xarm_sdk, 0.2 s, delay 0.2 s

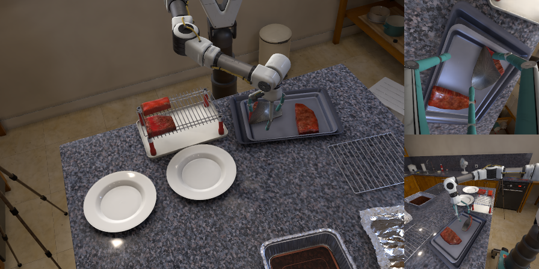R 561 66 80, -19 -5 -98, -97 14 19, 110, tips 0 -61 199, 53 30 200, -53 31 199. Base. Camera 1710 -300 1258, -68 6 -73, 16 98 -7
arm.set_servo_cartesian([560.7, 66.2, 80.1, 169.2, -4.2, -97.4])
arm.set_gripper_position(533)
arm.move_thumb(0.0, -61.2, 199.3)
arm.move_index(53.0, 30.4, 199.6)
arm.move_middle(-53.0, 30.7, 199.5)
base.move(0.0, 0.0, 0.0)

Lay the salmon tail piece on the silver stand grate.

arm.set_servo_cartesian([561.1, 63.4, 81.2, 169.0, -4.1, -94.9])
arm.set_gripper_position(535)
arm.move_thumb(0.0, -61.4, 199.3)
arm.move_index(52.8, 30.6, 199.5)
arm.move_middle(-52.9, 30.4, 199.9)
